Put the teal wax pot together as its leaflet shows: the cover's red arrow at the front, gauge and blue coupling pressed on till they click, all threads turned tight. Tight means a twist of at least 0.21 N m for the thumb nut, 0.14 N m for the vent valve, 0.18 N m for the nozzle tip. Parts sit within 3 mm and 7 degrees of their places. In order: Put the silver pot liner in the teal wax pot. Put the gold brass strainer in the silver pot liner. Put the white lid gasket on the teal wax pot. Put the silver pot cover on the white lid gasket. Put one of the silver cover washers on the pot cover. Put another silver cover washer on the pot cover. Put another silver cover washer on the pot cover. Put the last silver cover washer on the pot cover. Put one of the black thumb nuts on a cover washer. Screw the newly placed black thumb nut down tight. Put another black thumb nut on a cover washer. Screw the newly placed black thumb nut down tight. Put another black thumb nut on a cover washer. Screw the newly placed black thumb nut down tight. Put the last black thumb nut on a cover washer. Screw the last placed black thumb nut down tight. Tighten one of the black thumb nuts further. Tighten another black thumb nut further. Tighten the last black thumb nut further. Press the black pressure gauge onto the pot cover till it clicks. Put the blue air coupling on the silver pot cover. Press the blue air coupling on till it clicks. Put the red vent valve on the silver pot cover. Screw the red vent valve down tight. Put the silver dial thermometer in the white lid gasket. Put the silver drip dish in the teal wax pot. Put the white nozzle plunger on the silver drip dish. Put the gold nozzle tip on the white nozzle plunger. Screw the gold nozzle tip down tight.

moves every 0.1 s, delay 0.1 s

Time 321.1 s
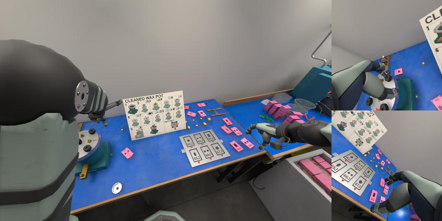C542 R598606316501600500491501600064t513501605i520578606m506578606r492534556e624558230 L418605340500600501584501446039t513486605i520435605m505435605r492466555e464516273

B486524486
B481532482
L496500498 B477539478
B474545475
B471550472
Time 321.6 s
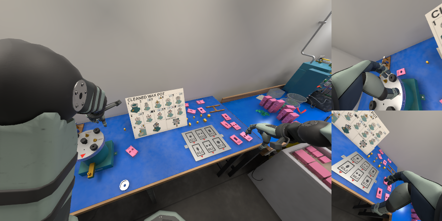C542 R597606316501600500491501600064t513501605i520578606m506578606r492534556e624558230 L417605340500600501584501446039t513486605i520435605m505435605r492466555e463516273

B469554469
B469556468
B467558467
B467559467
B468557468
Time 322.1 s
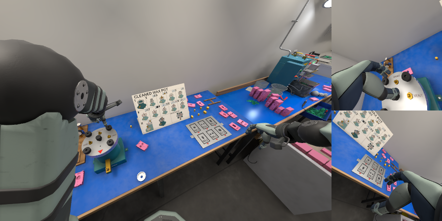C542 R598606316501600500491501600064t513501605i520578606m506578606r492534556e624558230 L418606340500600501584501446039t513486605i520435605m505435605r492466555e464516273

B469555469
B471551472
B474546474
B477540477
B481533481
